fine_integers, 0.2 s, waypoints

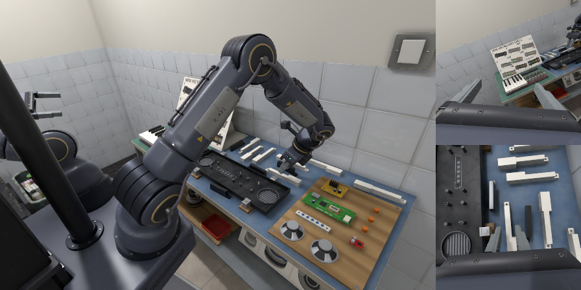R 516 -342 41, 11 44 -89, 97 -25 0, 27. L 216 486 297, 87 -44 -22, -49 -78 -38, 110. Base. Camera -137 -533 546, 70 51 -51, 54 -84 -10
51644,-34172,4109,-22168,-17157,-5341,2667,21646,48575,29675,21916,-10142,19377,11000,0,0,0

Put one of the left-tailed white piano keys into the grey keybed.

51665,-33947,3559,-22169,-17157,-5343,2667,21649,48580,29673,21912,-10146,19386,11000,3,2,4
